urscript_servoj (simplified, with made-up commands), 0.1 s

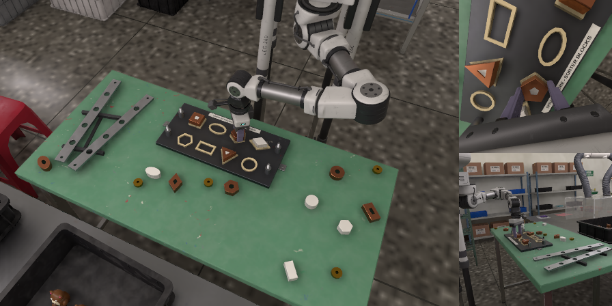R joints -30 96 99 139 -87 -79 -40, 489 -196 39, 0 0 -100, -93 -36 0, 47. Torso joints 616. Base. Camera 1272 -88 1023, -57 -10 -81, -18 98 0
servoj([-0.5283, 1.6842, 1.7281, 2.4270, -1.5235, -1.3818, -0.6949])
rq_move(145)
set_torso([0.616])
set_base([0.000, 0.000, 0.0000])

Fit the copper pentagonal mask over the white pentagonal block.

rq_move(120)
